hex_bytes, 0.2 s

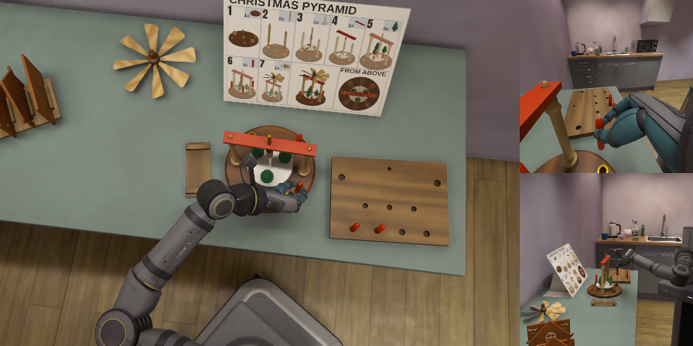R 79 1043 260, 42 70 58, 81 0 -58, 2, tips 13 29 104, 13 51 105, 5 38 53. Base. Camera 1192, -1 96 27, 100 1 0

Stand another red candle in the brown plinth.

7167B68B07B580385DFFF800800800800800800800800800800800800
